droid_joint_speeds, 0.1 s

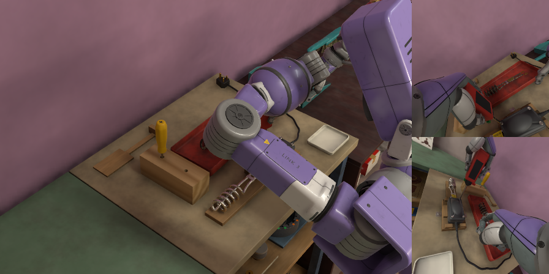R joints 89 71 -43 109 98 -74 -19, 488 -262 983, 0 0 -100, 61 80 0, 0, tips 33 78 94, 29 110 121, 6 40 64, -10 37 59. L joints 143 17 -91 110 73 -93 98, 486 -42 1061, 4 0 -100, -100 -9 -4, 34, tips 5 -23 123, 22 -70 125, 5 -75 125, -13 -70 122. Torso joints 372. Base. Camera -154 909 1926, 51 -57 -64, -74 -68 2

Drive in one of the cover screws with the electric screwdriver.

[0.00, 0.00, 0.00, -0.01, 0.00, 0.00, 0.00, 1.00, 0.000, 0.000, 0.000, 0.000, 0.000, 0.000, 0.000, 0.000, 0.000, 0.000, 0.000, 0.000, 0.02, -0.01, 0.03, -0.07, 0.03, -0.01, -0.06, 0.80, 0.000, 0.000, 0.000, 0.000, 0.000, 0.000, 0.000, 0.000, 0.000, 0.000, 0.000, 0.000, 0.000, 0.000, 0.000, 0.00]
